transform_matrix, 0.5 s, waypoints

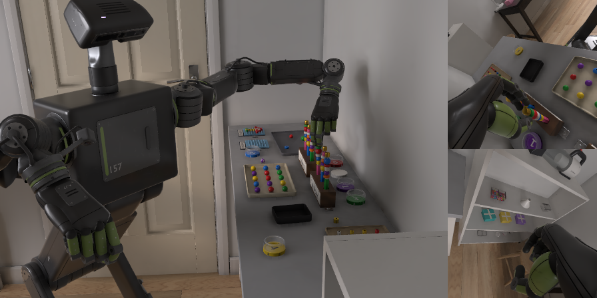R 389 -284 239, 0 1 -100, 99 16 1, 13, tips 17 27 106, 18 67 107, 7 44 74, -10 40 66, -21 39 60. L 208 614 162, 0 0 -100, -35 94 0, 18, tips 15 -30 124, 24 -64 125, 6 -63 125, -10 -40 62, -22 -40 55. Base. Camera 1013 -620 660, -66 67 -34, 72 69 -4
right matrix: -0.157 0.988 0.005 0.389 0.988 0.157 0.007 -0.284 0.006 0.006 -1.000 0.239; gripper: 0.013; thumb: 0.017 0.027 0.106; index: 0.018 0.067 0.107; middle: 0.007 0.044 0.074; ring: -0.010 0.040 0.066; little: -0.021 0.039 0.060
left matrix: -0.938 -0.348 0.002 0.208 -0.348 0.938 0.002 0.614 -0.002 0.001 -1.000 0.162; gripper: 0.018; thumb: 0.015 -0.030 0.124; index: 0.024 -0.064 0.125; middle: 0.006 -0.063 0.125; ring: -0.010 -0.040 0.062; little: -0.022 -0.040 0.055
base: 0.000 0.000 0.000

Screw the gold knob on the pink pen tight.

right matrix: -0.157 0.988 0.006 0.389 0.988 0.157 0.008 -0.284 0.007 0.007 -1.000 0.239; ring: -0.010 0.041 0.065
left matrix: -0.453 -0.891 0.007 0.207 -0.891 0.453 0.005 0.615 -0.007 -0.004 -1.000 0.162; gripper: 0.019; thumb: 0.015 -0.030 0.125; index: 0.024 -0.063 0.125; ring: -0.010 -0.040 0.066; little: -0.021 -0.040 0.059
